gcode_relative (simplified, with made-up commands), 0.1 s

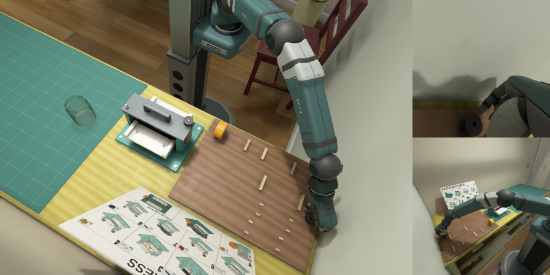R 640 -514 40, 0 0 -100, 73 -68 0, 28, tips 15 18 124, 15 76 125, 6 44 74. Base. Camera 323 -801 790, -14 44 -89, 88 46 9

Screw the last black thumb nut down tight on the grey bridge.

G91 G1 X0.2 Y0.3 Z-1.9 A0.0 B0.0 C0.0 S27.7
